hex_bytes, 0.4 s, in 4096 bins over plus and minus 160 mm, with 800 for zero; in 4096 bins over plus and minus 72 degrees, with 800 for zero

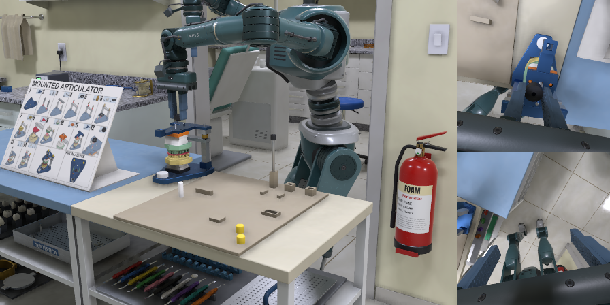R -122 141 1827, 0 100 0, -8 0 100, 110. L -147 287 1454, 0 100 0, -79 0 62, 26. Base. Camera 1332, 0 26 96, 100 2 0

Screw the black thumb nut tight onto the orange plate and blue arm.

8008008008008008000007F28818187FC7F77BFD09800800800
